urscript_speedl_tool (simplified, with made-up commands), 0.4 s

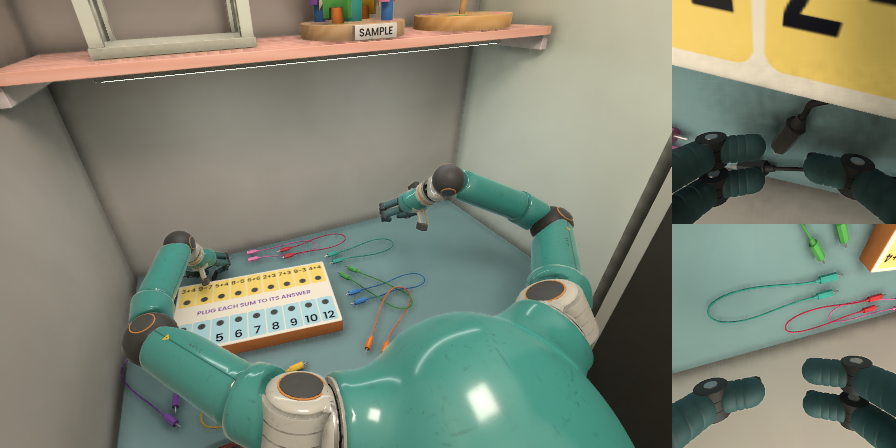R 139 524 854, -44 72 53, -89 -26 -37, 22, tips 0 -20 129, 12 19 131, -12 19 131. L -407 696 847, 2 83 56, -93 21 -28, 23, tips 0 21 129, 12 -19 131, -12 -19 131. Base. Camera 716, -2 54 84, 100 4 0

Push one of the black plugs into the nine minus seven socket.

right: speedl(in_tool([0.000, 0.000, 0.000, 0.00, 0.00, 0.00]), a=5)
right: rq_move(210)
right: set_thumb([0.000, 0.000, 0.000])
right: set_index([0.000, 0.000, 0.000])
right: set_middle([0.000, 0.000, 0.000])
left: speedl(in_tool([0.021, 0.008, 0.034, 0.03, -0.04, 0.01]), a=5)
left: rq_move(210)
left: set_thumb([0.000, 0.000, 0.000])
left: set_index([0.000, 0.000, 0.000])
left: set_middle([0.000, 0.000, 0.000])
set_base([0.000, 0.000, 0.000])
